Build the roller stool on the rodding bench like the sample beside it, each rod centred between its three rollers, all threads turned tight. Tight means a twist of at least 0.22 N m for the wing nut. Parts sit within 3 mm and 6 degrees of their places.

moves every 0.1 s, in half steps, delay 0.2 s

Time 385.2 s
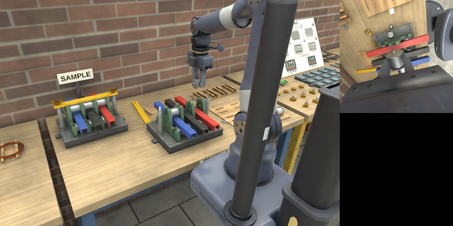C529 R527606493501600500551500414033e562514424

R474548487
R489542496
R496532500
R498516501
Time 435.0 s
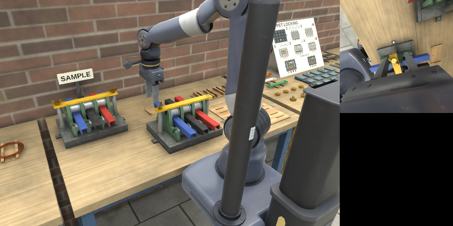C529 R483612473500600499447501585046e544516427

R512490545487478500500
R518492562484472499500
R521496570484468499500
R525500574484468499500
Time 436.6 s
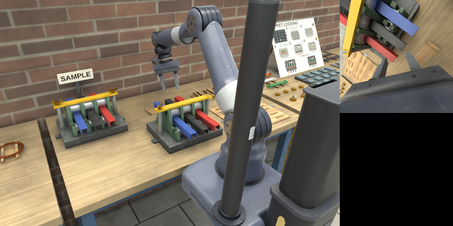C529 R503628526523594473404526508053e528543474

R522538525486466498500
R522536519487466500500
R519534513485468500500
R517530508482468499500
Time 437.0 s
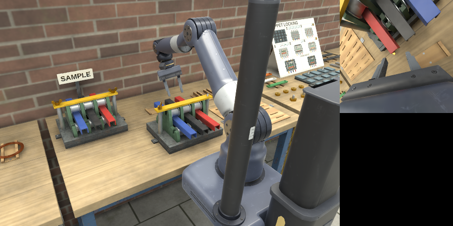C529 R507636532531590470405527483053e526550480

R515528504479468498500
R513524499479470498500
R511524495479472498500
R510520493479472498500
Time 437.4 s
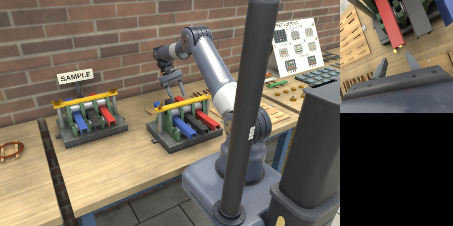C529 R511643535539586466413523457053e524558485

R508518490478470499500
R508516488478472499500
R507514486475472498500
R506512484475472498500
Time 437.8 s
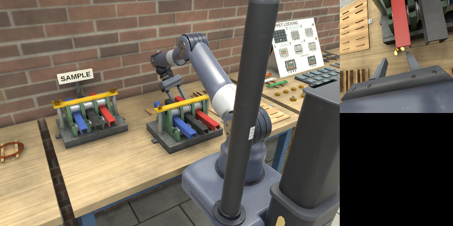C529 R513648533547580462425514436053e521565488

R505510482477476497500
R503506488486486498500
hold
hold
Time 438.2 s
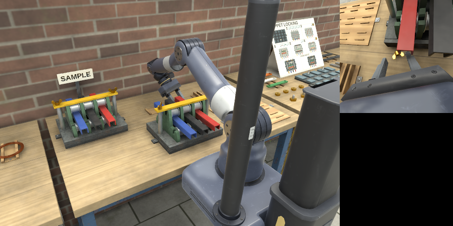C529 R514651530557571459440502420053e518570489

hold
hold
hold
R503498497
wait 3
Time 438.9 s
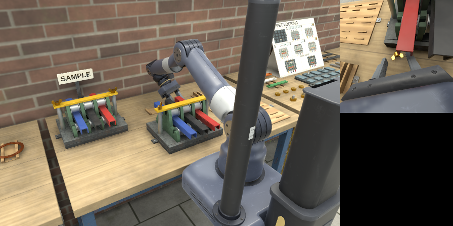C529 R514652529558570458441501419053e518570488

R506510495500498500496
R514522492
R514524492
R512522492
R510518493503498501500
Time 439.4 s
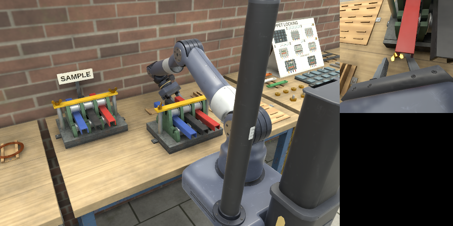C529 R515654529558570459442501419049e518570489

R510514493
R505506496
hold
hold
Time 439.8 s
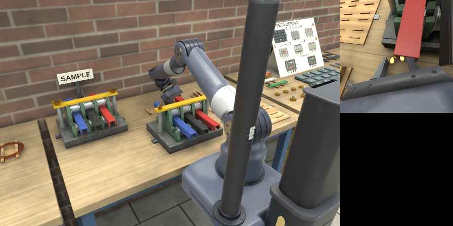C529 R518658527558571460443501418049e518570489

R502498499500500500460
R502498499500500500460
R502498499500500500460
R502500499500500500490
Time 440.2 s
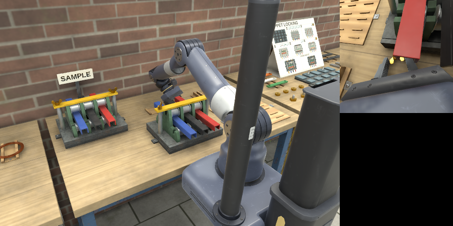C529 R518659527558571460443501418040e518570489

R501498502498500501490
R503488516500498504490
R506476532500496509500
R509456549498492514500
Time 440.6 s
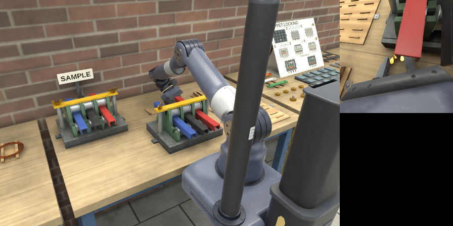C529 R518658528558571460443500418039e519570489

R514440555498490521500
R524428542500490529500
R529422524501490535500
R531424501501490535500
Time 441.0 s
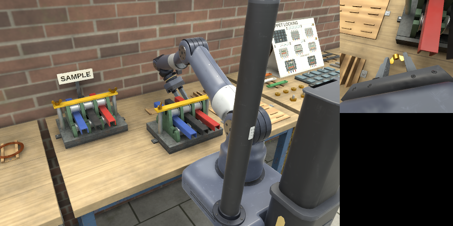C529 R520648539551577462448492415039e523569490

R530428484503492536500
R531436471505492535500
R531442462505494535500
R528448456506494537500
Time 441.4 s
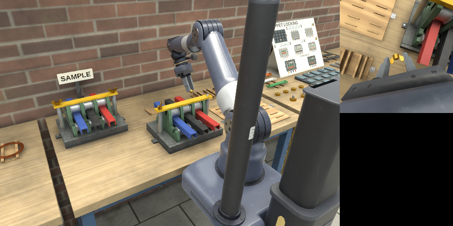C529 R526632538530589466458481411039e534552485

R528454454508494536500
R525460453510496535500
R523464450510496535500
R521470451510496535500
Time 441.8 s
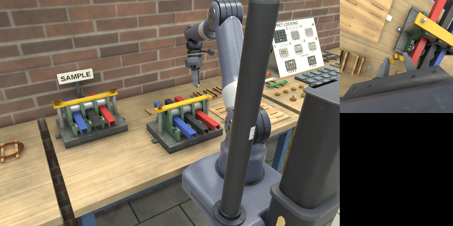C529 R532622529506596472468475408039e546534471

R520476453511496534500
R519480456513496534500
R516484458515496533500
R514488458515498533500
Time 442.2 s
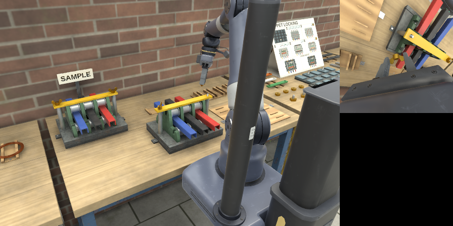C529 R537616519481596480478476406039e555524456

R513492461515498533500
R511496466517498532500
R510498469517498532500
R508502470519498531500
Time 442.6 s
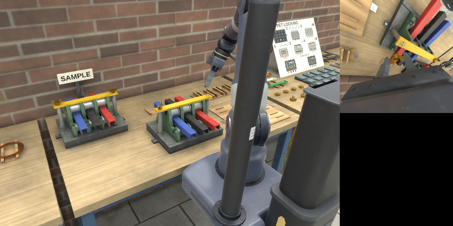C529 R540614510458590490485482403039e561518443

R507506473519498531500
R505508478519498531500
R505510482517498527500
R502506490512500517500
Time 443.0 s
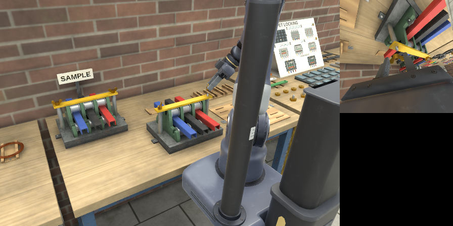C529 R542614504437578501489493401039e564517438

R500500496
hold
hold
R500500500
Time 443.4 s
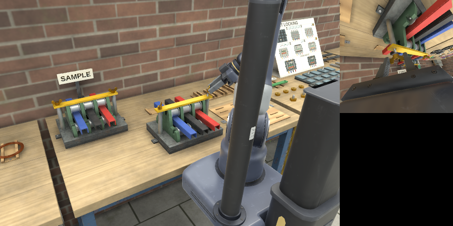C529 R542615502429570507489499401039e566517438

hold
R500500500
R498500501
hold
R500500500
hold
